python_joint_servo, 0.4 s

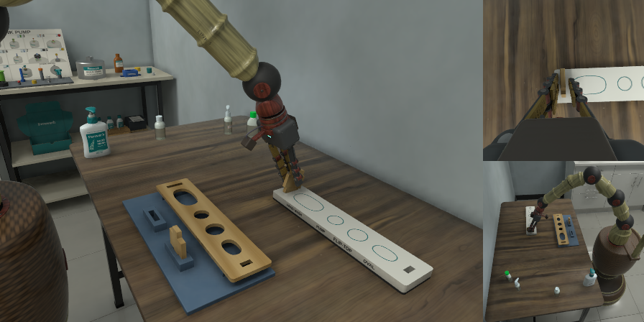R joints 19 32 11 91 20 24 -36, 743 -210 64, 41 0 -91, 0 -100 0, 22. Torso joints 84. Base. Camera 201 -801 465, 49 76 -41, 84 -53 2
arm.servo_j([0.338, 0.565, 0.191, 1.582, 0.344, 0.418, -0.623])
arm.gripper.move(0.022)
torso.move(0.084)
base.move(0.000, 0.000, 0.000)

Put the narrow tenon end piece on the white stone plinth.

arm.servo_j([0.341, 0.541, 0.194, 1.604, 0.347, 0.423, -0.628])
arm.gripper.move(0.024)
